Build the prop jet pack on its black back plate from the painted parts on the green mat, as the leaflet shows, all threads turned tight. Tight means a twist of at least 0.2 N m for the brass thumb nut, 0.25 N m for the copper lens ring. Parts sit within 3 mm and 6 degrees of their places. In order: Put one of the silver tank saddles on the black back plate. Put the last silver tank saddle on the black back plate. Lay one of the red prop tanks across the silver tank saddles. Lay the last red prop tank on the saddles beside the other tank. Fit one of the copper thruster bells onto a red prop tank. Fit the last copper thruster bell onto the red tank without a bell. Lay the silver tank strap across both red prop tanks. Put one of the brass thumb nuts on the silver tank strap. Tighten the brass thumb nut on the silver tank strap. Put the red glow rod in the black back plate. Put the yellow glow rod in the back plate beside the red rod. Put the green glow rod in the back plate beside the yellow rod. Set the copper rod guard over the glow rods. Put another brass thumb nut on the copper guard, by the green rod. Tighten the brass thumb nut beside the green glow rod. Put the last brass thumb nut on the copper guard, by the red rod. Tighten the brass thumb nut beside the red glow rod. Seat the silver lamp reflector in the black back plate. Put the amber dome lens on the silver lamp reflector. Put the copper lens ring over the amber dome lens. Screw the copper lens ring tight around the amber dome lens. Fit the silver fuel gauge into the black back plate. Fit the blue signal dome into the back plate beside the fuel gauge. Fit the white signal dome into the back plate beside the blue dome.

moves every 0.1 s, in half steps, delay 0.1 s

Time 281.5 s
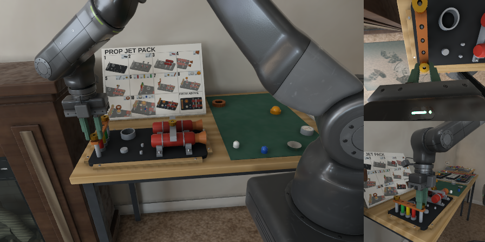C527 R433590399500600500600500508024e494474359

R502500499500610500500
R502500499500610500500
R502500499500612500500
R502500499500612500500
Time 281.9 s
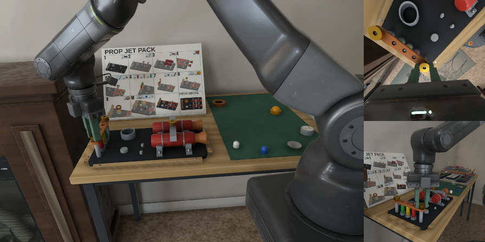C527 R433590399500600500565500424024e494474359

R502500499500610500500
R502500499500606500500
R502500499500572500500
R502498499500528500500
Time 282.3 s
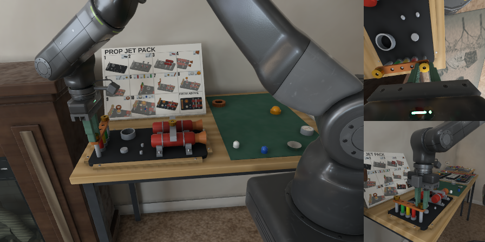C527 R433590399500600500492500400024e494474359

hold
hold
R502498499500500500510
hold
hold
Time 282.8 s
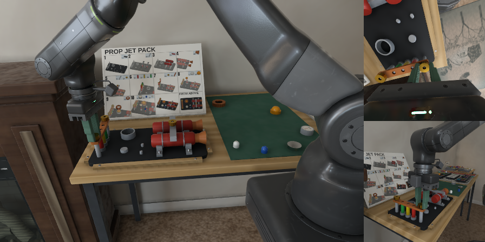C527 R433590399500600500486500401024e494474359

hold
R502500499500482500500
R502500499501440502500
R502498499501406502500
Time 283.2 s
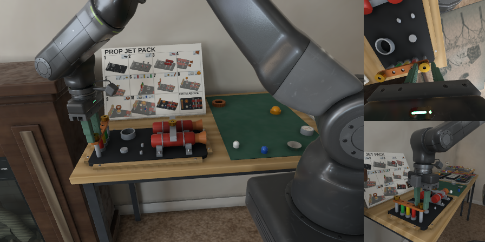C527 R433590399500600500488500401034e494474359

R504496499500392500500
R502498499500390500500
R502498499500390500500
R502498499500390500500
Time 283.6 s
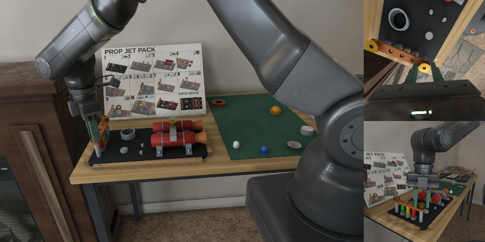C527 R433590399500600500555500416034e494474359

R501498497500390500500
R502500499500390500500
R502500499500390500500
R502498499500390500500
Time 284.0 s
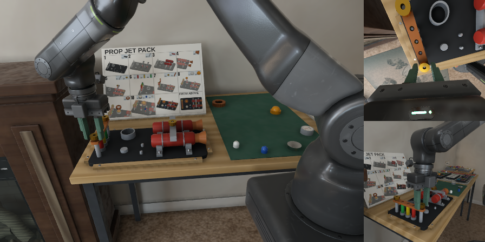C527 R433590399500600500599500484034e494474359

R502498499501390502500
R502498499501390502500
R504498499500390500500
R502498499500390500500
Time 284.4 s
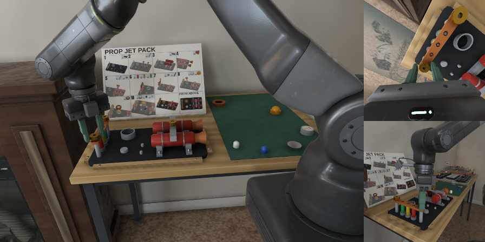C527 R433590399500600500571500571034e494474359

R502498499500390500500
R502498499500390500500
R502498499500390500500
R502498499500390500500
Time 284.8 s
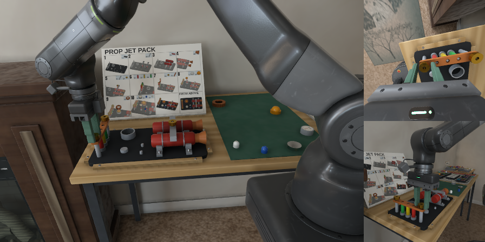C527 R433590399500600500505500600034e494474359

R502498499501392502500
R502500499501392502500
R502498499502390499500
R502498499502390499500
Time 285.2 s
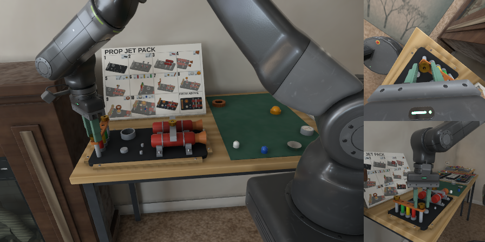C527 R433590399500600500423500564034e494474359

R501498497500390500500
R502498499500390500500
R502498499500390500500
R502498499500390500500
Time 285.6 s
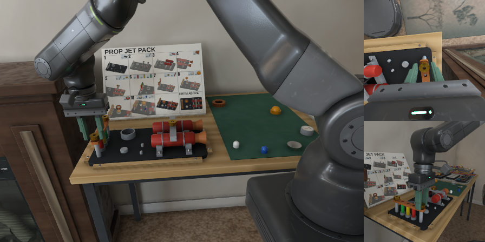C527 R433590399500600500401500485034e494474359

R502500499501390502500
R502500499499408503500
R504498499500450500500
hold
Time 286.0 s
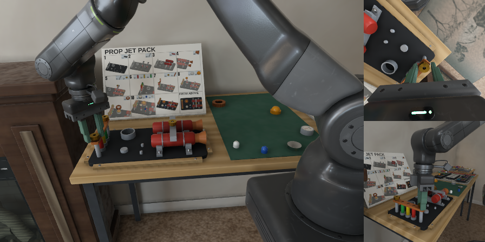C527 R433590399500600500435500424034e494474359

R501498497500498500500
hold
R502498499
R502498499500502500466
hold
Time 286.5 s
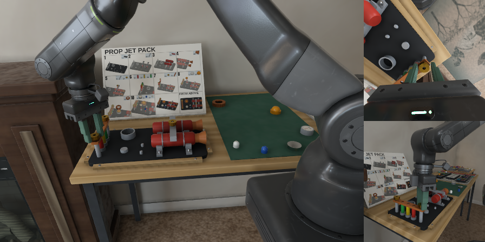C527 R433590399500600500446500416034e494474359

hold
hold
hold
hold
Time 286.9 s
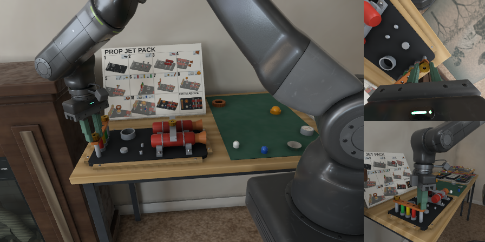C527 R433590399500600500446500416025e494474359

R502498499500516500500
R502498499500560500500
R502498499500596500500
R502498499500608500500
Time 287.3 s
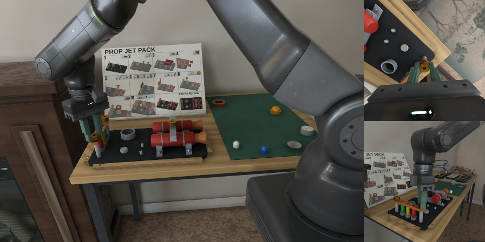C527 R433590399500600500430500429025e494474359

R502498499500610500500
R502498499500610500500
R502498499500610500500
R502498499500610500500
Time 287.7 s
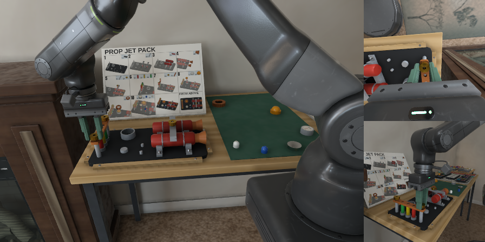C527 R433590399500600500400500503025e494474359

R502498499500610500500
R502498499500610500500
R502498499500610500500
R502498499500610500500
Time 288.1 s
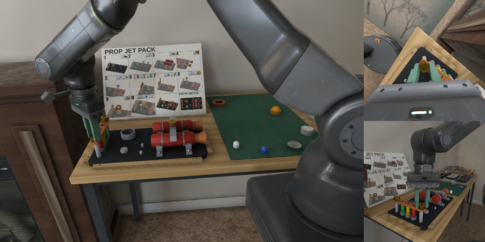C527 R433590399500600500436500577025e494474359

R502498499500610500500
R502498499500610500500
R502498499500610500500
R502498499500610500500
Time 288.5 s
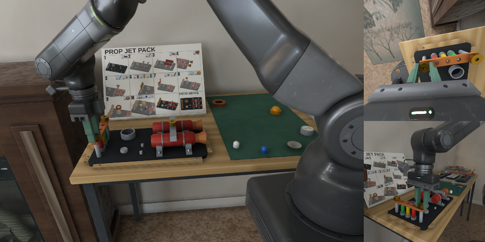C527 R433590399500600500503500600025e494474359

R502498499500610500500
R502498499500610500500
R502498499500610500500
R502498499500610500500
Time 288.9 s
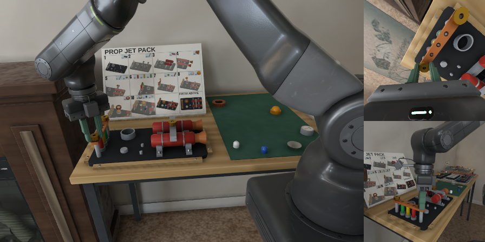C527 R433590399500600500583500556025e494474359

R502498499500610500500
R502498499500610500500
R502498499500610500500
R502498499500610500500
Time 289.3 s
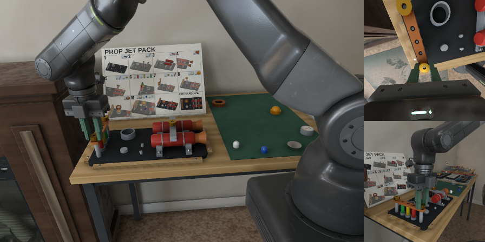C527 R433590399500600500599500487025e494474359

R502498499500610500500
R502498499500610500500
R502498499500610500500
R502498499500610500500
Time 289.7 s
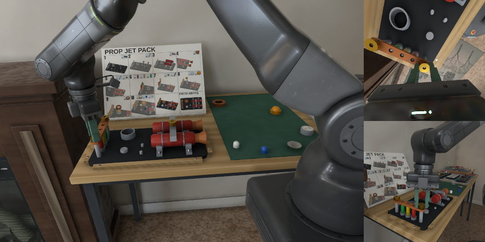C527 R433591399500600500548500412025e494474359

R502498499500592500500
R502498499500550500500
hold
hold
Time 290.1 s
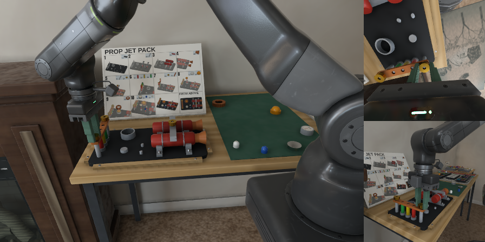C527 R433591399500600500488500401025e494474359

R502498499500500500510
R502498499500500500508
hold
hold
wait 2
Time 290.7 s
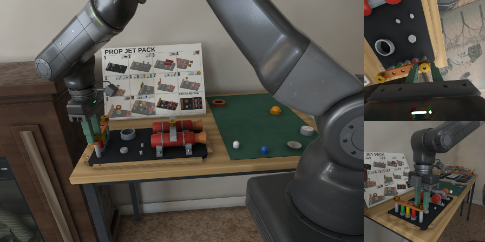C527 R433591399500600500486500401035e494474359

R502498499500498500500
R502498499500464500500
R502498499500422500500
R502500499500402500500
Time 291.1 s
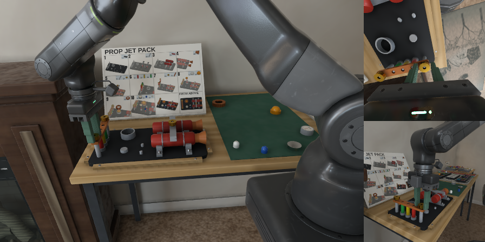C527 R433590399500600500497500400033e494474359

R502500499500396500500
R502498499500396500500
R504498499500396500500
R504498499498396501500
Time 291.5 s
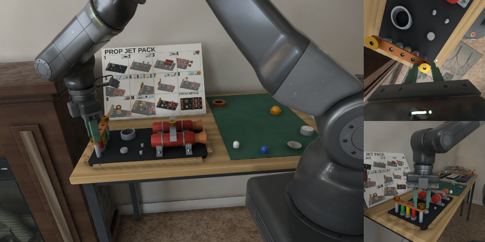C527 R433591399500600500560500420033e494474359

R502498499498396501500
R502498499500396500500
R502498499501396502500
R502498499501396502500
